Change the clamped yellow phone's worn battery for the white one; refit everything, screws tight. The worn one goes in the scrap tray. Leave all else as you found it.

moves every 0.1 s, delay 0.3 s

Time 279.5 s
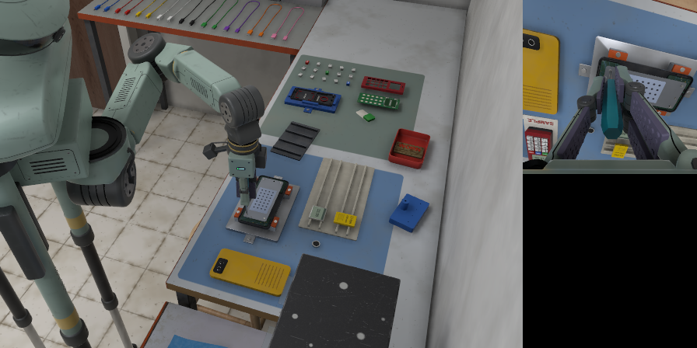C544 R490708450500600500511500599012e434662520

R503498499499455500500e491474494
R504499499499451500500
R504499499500449500500e495477493
R504499499500449500500e500490496
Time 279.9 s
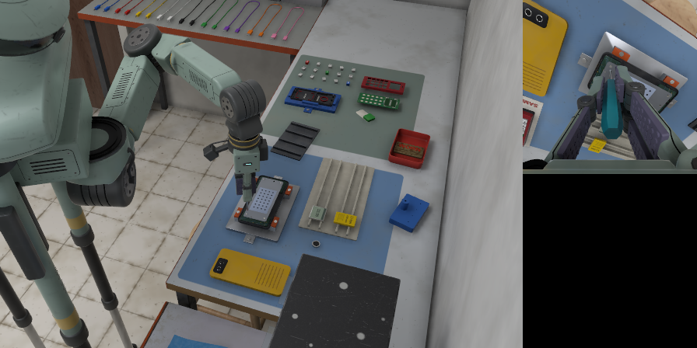C544 R491705450500600500477500597012e433654518

R504500499500448500500e503500500
R503500499500448500500e504500500
R503500499500448500500e505504501
R504500499500448500500e504501500
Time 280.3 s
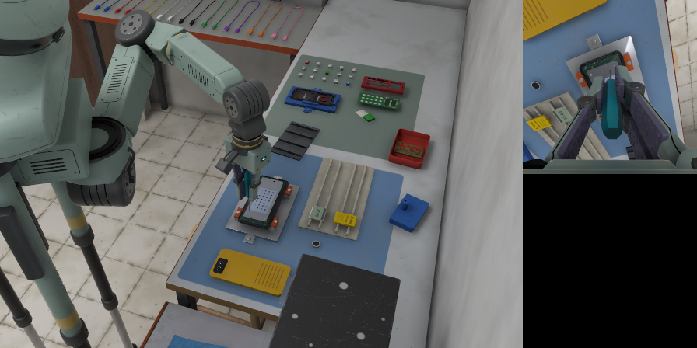C544 R492704449500600500418500557012e431645515

R504500499500449500500e505501499
R504500499500449500500e505502500
R504500499500449500500e504500499
R504500499500448500500e504499499
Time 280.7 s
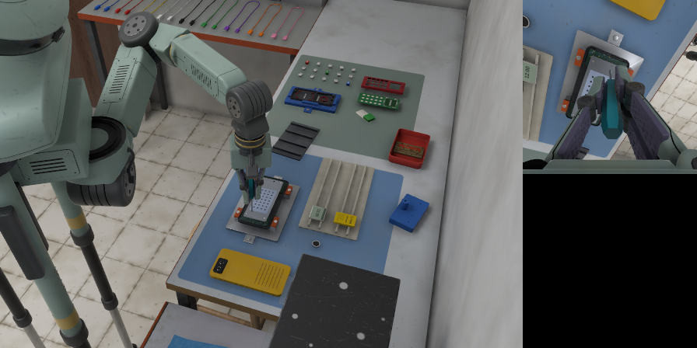C544 R494704449500600500403500476012e434646515

R503500498500449500500e503497498
R503500498500448500500e505502500
R503500499500447500500e505502499
R504500499500448500500e505502500
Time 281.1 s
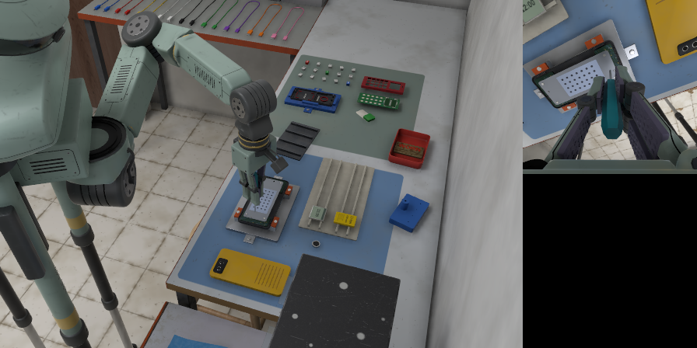C544 R496704448500600500445500417012e435646515

R504500499500449500500e503497498
R504499499500449500500e504500499
R504499499500448500500e505503500
R504500499500448500500e505501499
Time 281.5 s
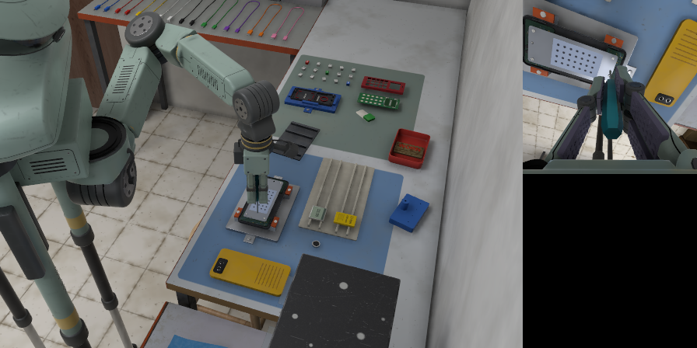C544 R497705448500600500518500402012e437646515

R503501499500449500500e504499498
R503500499500450500500e503497498
R503500499500453500500e504500499
R503500499500460500500e505503500
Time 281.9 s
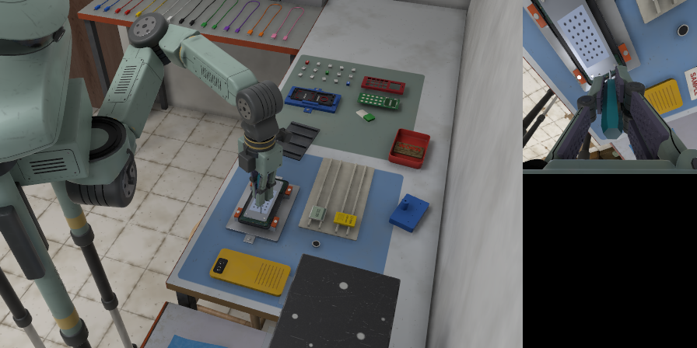C544 R499704447500600500574500433012e438646515

R502500499500469500500
R502499499500478500500
R501500500500487500500
R500500500500494500500
